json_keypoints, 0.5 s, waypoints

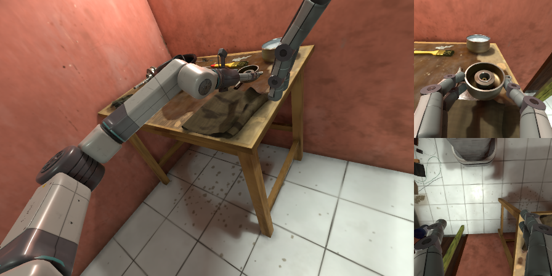R 561 69 251, 0 0 -100, 0 100 0, 126, tips 0 -75 146, 12 74 147, -12 74 147. L 910 396 86, 91 -8 -40, -9 -100 0, 67, tips 0 45 150, 12 -40 150, -12 -37 151. Camera 350 61 374, 51 60 -62, 54 -78 -31
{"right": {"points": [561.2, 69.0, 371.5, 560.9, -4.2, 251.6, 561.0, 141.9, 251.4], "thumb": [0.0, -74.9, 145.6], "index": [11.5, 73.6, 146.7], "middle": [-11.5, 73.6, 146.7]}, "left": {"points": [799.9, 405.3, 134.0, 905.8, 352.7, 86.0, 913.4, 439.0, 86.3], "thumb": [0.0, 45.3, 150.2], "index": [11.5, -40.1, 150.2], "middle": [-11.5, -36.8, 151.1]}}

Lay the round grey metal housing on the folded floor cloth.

{"right": {"points": [561.1, 68.9, 371.7, 561.0, -4.3, 251.8, 561.1, 141.8, 251.7]}, "left": {"points": [717.0, 430.1, 107.3, 824.8, 387.9, 59.6, 829.1, 459.4, 59.8], "thumb": [0.0, 29.1, 149.8], "index": [11.5, -29.7, 149.4], "middle": [-11.5, -22.2, 149.5]}}
